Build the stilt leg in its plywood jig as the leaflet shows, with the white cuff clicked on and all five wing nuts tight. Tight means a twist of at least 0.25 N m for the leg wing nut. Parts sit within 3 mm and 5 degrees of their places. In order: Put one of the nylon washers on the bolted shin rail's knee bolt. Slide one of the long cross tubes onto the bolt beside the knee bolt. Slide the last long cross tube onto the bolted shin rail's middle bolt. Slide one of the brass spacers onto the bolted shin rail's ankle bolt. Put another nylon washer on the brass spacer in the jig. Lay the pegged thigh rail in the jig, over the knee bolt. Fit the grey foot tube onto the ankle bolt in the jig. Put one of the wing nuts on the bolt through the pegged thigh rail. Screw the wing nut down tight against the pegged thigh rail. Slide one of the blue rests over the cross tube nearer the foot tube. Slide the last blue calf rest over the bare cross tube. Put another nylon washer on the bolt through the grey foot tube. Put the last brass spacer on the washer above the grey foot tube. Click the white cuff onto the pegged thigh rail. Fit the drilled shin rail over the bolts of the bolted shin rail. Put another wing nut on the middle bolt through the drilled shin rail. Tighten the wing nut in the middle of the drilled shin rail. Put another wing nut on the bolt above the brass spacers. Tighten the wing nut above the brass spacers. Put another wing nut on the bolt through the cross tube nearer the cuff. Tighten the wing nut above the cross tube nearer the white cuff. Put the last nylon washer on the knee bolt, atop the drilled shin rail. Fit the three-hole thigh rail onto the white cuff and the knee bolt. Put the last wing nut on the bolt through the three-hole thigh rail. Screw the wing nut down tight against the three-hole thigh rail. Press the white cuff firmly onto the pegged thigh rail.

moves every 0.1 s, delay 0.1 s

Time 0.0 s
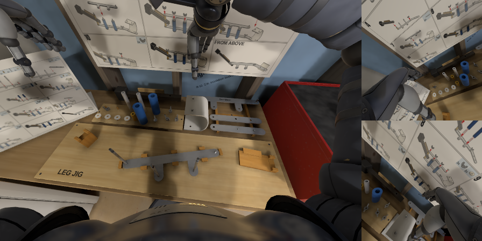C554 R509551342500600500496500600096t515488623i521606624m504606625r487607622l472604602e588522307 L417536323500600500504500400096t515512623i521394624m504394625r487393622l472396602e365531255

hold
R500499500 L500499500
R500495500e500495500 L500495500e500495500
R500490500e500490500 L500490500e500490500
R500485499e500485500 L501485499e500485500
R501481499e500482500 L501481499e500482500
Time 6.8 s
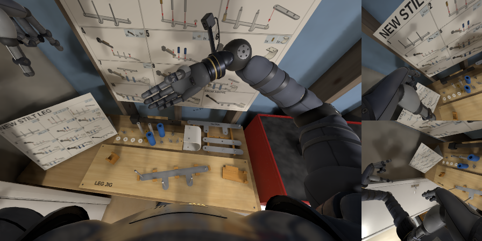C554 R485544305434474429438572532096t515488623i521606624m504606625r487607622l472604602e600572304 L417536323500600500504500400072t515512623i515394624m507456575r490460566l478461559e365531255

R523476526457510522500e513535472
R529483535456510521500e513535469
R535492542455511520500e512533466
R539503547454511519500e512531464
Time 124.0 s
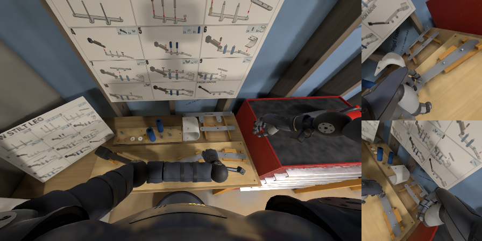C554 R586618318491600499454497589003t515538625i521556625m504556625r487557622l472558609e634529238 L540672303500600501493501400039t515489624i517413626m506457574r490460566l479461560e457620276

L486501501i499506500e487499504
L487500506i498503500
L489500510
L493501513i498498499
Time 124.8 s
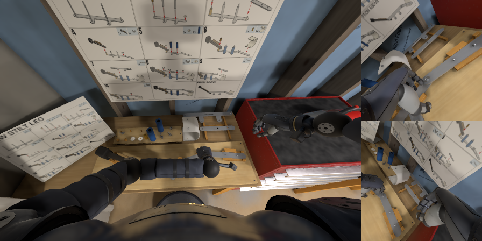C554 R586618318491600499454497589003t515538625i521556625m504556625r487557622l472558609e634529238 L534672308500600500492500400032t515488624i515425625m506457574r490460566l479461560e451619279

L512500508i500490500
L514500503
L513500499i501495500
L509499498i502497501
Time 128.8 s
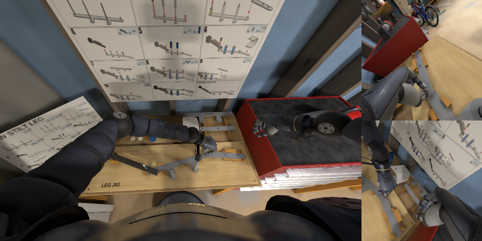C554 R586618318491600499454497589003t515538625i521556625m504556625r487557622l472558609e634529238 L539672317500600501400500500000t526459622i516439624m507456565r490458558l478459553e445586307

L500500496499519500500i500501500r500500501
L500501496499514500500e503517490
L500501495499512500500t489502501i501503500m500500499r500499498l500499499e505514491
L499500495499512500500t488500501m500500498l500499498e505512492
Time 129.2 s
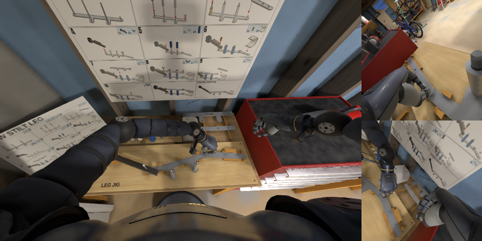C554 R586618318491600499454497588003t515538625i521556625m504556625r487557622l472558609e634529237 L539672317501600501403501526000t528459621i516439624m507456567r490458560l479460554e447592304

L499501495499512501500t488501501i500501500e507511493
L499501495499512501500t487503502i500499500e508510493
L499499499500497500500t487506502i500501500m500500501r500500501l500501501e497497502
Li500501500e494493504
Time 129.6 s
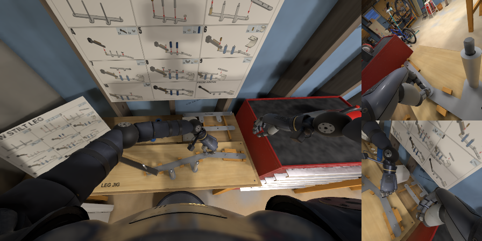C554 R586618318491600499454497589003t515538625i521556625m504556625r487557622l472558609e634529237 L539672317501600500408501539000t529458622i516439624m507456565r490458558l478459552e449596302

L499500499t487505501m500500502r500501501
L500500499500501500500l501500501
hold
L499500498500503500500t488506501i500499500m499500501r500500501
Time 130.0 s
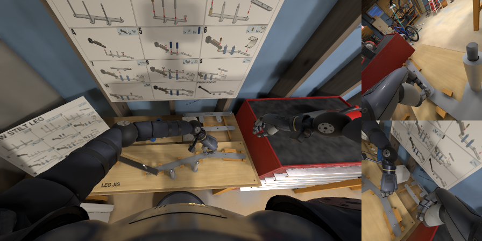C554 R586618318491600499454497589003t515538625i521556625m504556625r487557622l472558609e634529238 L539672317501600501405501532000t527460622i516440624m507456567r490458559l478460553e448594303

L498500496499506501500t488506502i500498501m499500502r500500502l500500502
L498501494499508501500t488507502i500497500m500501503l500501502e505506496
L499501494499509501500r500501502l500501502e506508494
L498501494499509501500t488508502m500500502r500501502l500501502e506506495
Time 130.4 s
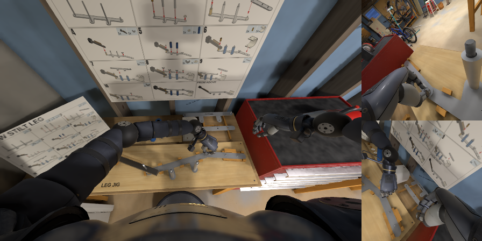C554 R586618318491600499454497589003t515538625i521556625m504556625r487557622l472558609e634529238 L539672317501600501407501537000t528460622i515439625m506456569r490459561l479460555e448595302

Li500498501m500500502
Lt487505501i500501500
Lt488503501i501502499m500500499r500500499l501499499
Lt487504502i500501500m500500498r500499498l501499498
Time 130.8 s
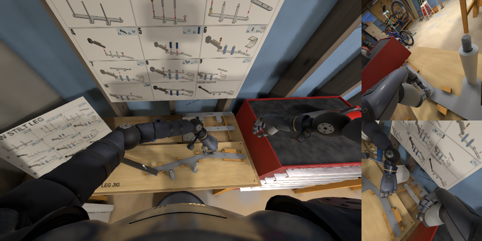C554 R586618318490600499454497589003t515538625i521556625m504556625r487557622l472558609e634529237 L539672317500600500410500543000t528460621i516439624m507457571r490460563l479461557e450597301

L499499499500500500500
Lm500500498
hold
hold
L500500500500500500500
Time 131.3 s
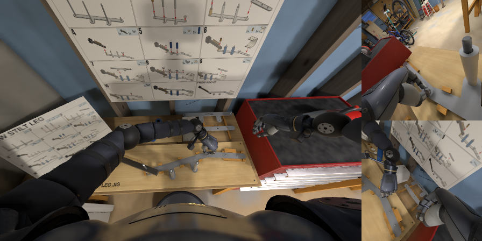C554 R586618318491600499454497589003t515538625i521556625m504556625r487557622l472558609e634529238 L539672317501600501409500541000t528460622i515439625m507457568r490459561l479460555e450597302

hold
hold
hold
L499501496499497500500t491505501e496507496
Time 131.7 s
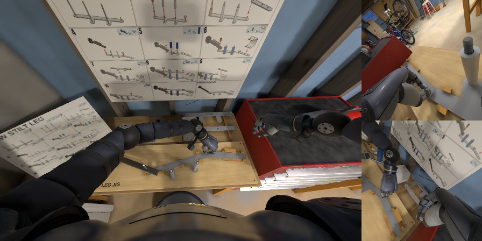C554 R586618318491600499454497589003t515538625i521556625m504556625r487557622l472558609e634529238 L539672317501600501409500540000t528461623i515439625m507457568r490459561l479460555e450597302

L498501494499490500500t491510502i500495500m500500502r500500501l500500501e488510494
L498501495499484500500t490520502i499485501m500501503r500501503l500500502
L499501495500483500500t489526502i500479501m500501504r500501505l500500503
L500500496500484500500t490522500i500481500r500501503
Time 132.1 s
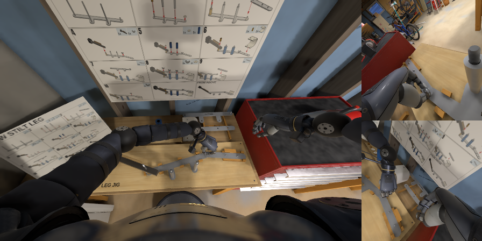C554 R586619318491600499454497589003t515538625i521556625m504556625r487557622l472558609e634529238 L539672316500600500404500527007t524468624i515435625m507457570r490459562l479460556e446599300

L500497499500487500500t495513499i501489499m499499503r500500502l500500502
L500489501500492500500t499504500i500497500
L497480502499497500500l500501501
L485474506498498500500
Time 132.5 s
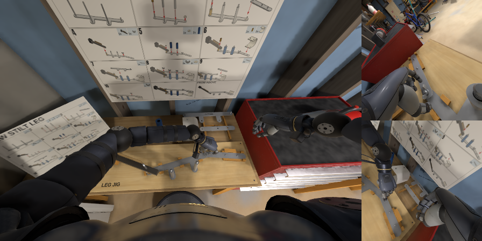C554 R586618318491600499454497589003t515538625i521556625m504556625r487557622l472558609e634529238 L539670316500600500400500508038t515490624i515416625m506457574r490460566l479460559e442599301

L471473510496497500500t500499500i500501500e469484508
L459477513494495499500
L453482515493494499500
L450486517493494500500
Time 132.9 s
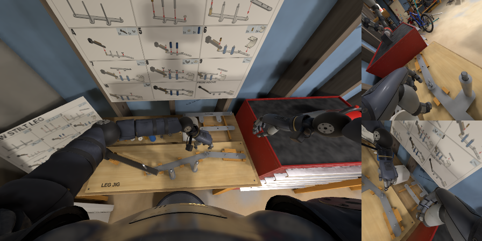C554 R586618318491600499454497588003t515538625i521556625m504556625r487557622l472558609e634529238 L528659319501600495400501503037t515489624i515417625m506456574r490460566l479461559e429593303

L450489517492494500500
L450491518491493499500
L450491517491493499500e466492489
L449491517492493499500e469491489
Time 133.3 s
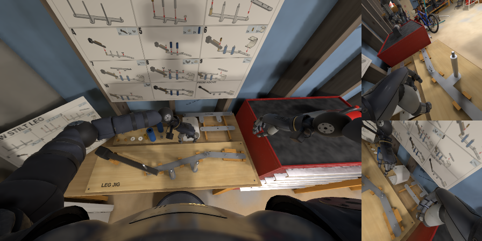C554 R586618318491600499454497588003t515538625i521556625m504556625r487557622l472558609e634529238 L506654327503599484400502493037t515489624i515417625m506456574r490460566l479461559e412590299

L449491518492493498500e471492487
L449492518492493498500
L449492517492493498500
L449492517492494498500
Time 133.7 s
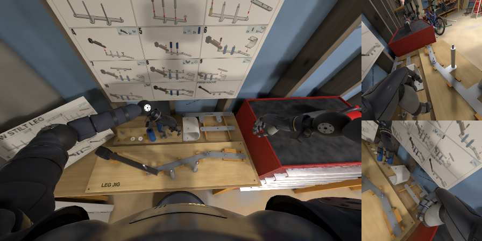C554 R586618318491600499454497589003t515538625i521556625m504556625r487557622l472558609e635529238 L484650334508596473402503482037t515489624i515417625m506456574r490460566l479461559e399586294

L449493517493494498500
L452495516494495498500e488493494
L458498514495496499500
L468501511497497499500
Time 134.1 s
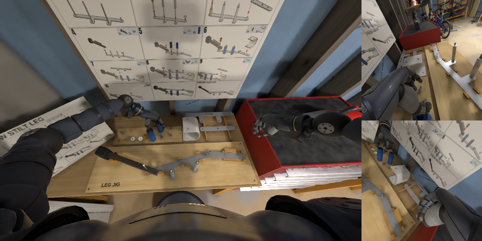C554 R586618318491600499454497589003t515538625i521556625m504556625r487557622l472558609e634529238 L463647341514592464404504473037t515489624i515417625m506456574r490460566l479461559e392584290

L479505507498498500500
L490505503499499500500
L497501501
hold
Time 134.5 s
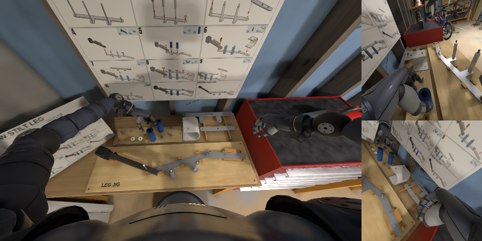C554 R586618318491600499454497589003t515538625i521556625m504556625r487557622l472558609e635529238 L453648344517591461405504469037t515489624i515417625m506456574r490460566l479461559e392584289

hold
L501509500500500501500
L501517500
L501520500
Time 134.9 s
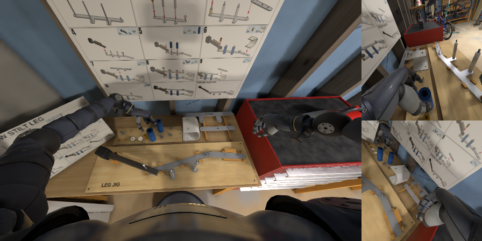C554 R586618318491600499454497589003t515538625i521556625m504556625r487557622l472558609e634529238 L453649344516591461405504469037t515489624i515417625m506456574r490460566l479461559e392585289

L500516500
L500509500
hold
hold
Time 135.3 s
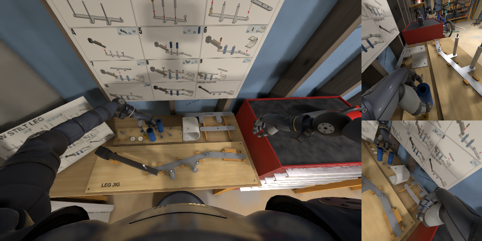C554 R586618318491600499454497589003t515538625i521556625m504556625r487557622l472558609e634529238 L453656344516591461405503469037t515489624i515417625m506456574r490460566l479461559e395588289

hold
hold
hold
L500500499
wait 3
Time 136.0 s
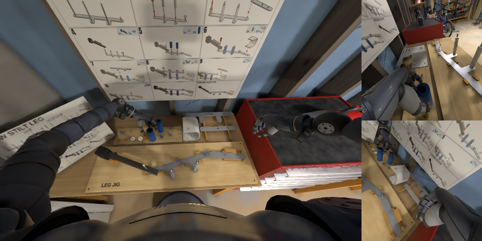C554 R586618318491600499454497589003t515538625i521556625m504556625r487557622l472558609e634529238 L453656344516591461405503469037t515489624i515417625m506456574r490460566l479461559e395588289

Lt500496500i500505500
hold
Lt500496500i500505500
Lt500496500i500505500
Lt500496500i500505500
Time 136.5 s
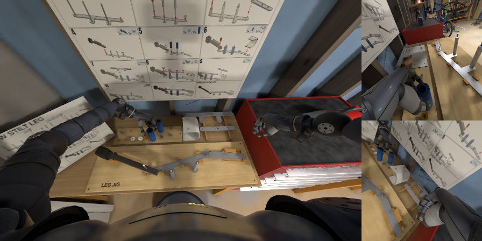C554 R586618318491600499454497589003t515538625i521556625m504556625r487557622l472558609e634529238 L453656344516591461405503469031t515485624i515422625m506456574r490460566l479461559e394588289

Lt500496500i500505500
Lt500496500i500505500
Lt500496500i500505500
Lt500496500i500505500
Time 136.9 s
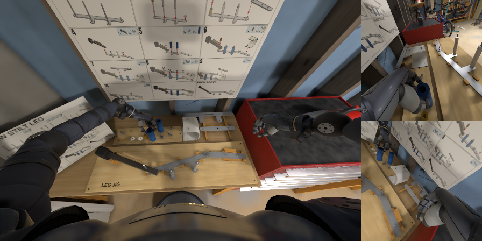C554 R586618318491600499454497589003t515538625i521556625m504556625r487557622l472558609e634529238 L453656344516591461405503469023t515481624i516428625m506457574r490460566l479461559e394588289

Lt500500499i500501500
Lt500492498i500508498m500500499r500500499l500500499
Lt501484497i502516496m500500497r500500497l501500497
Lt502478495i503521494
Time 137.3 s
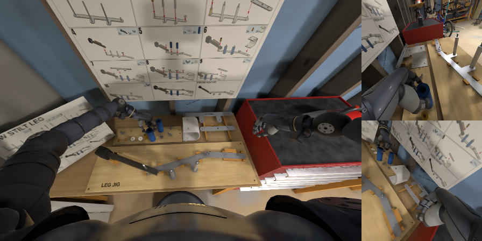C554 R586618318491600499454497589003t515538625i521556625m504556625r487557622l472558609e634529238 L453656344516591461405503469020t515479624i515431625m506457573r490460565l478461559e394588289

Lm500500497r500500497l501499497
L501494499499500500500t502478494i502521493m500500497r500500497
L502485497499501501500m500500497l500500498
L507475490500504501500m500500497r500500497l500500498e489486499
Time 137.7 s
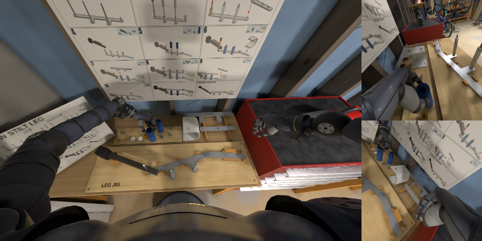C554 R586618318491600499454497589003t515538625i521556625m504556625r487557622l472558609e634529238 L453654344516590460405503469018t515477624i515431625m506456569r491460561l479460555e394588289

L514469480500506502500
L521467472499508503500i503521494m500500497r499500497l500499498
L525468466499510504500
L527470463499512504500m500500497r500499498l500499498
